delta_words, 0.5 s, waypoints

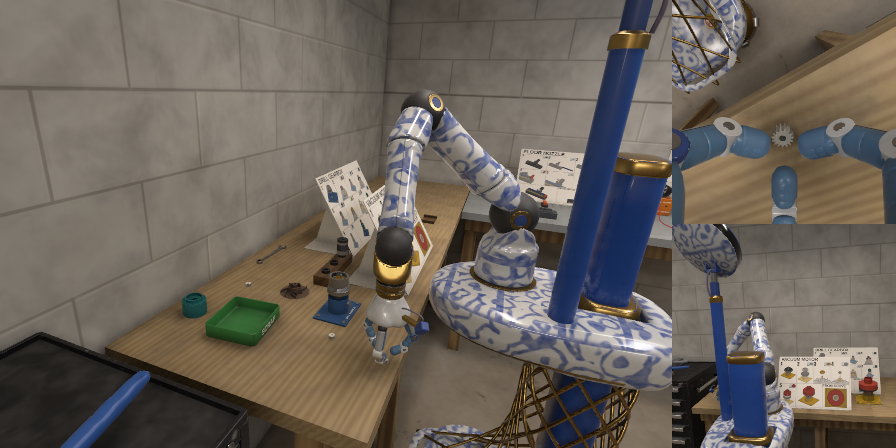R 123 537 712, 0 100 1, -99 0 -13, 22, tips 0 -19 133, 16 10 133, -16 10 132. Base. Camera 1416, 1 32 95, 100 -3 0

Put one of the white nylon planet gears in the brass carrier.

R right 1 down 16 near 1 tipaway 0t500499500i500499500m499500501 B500500500
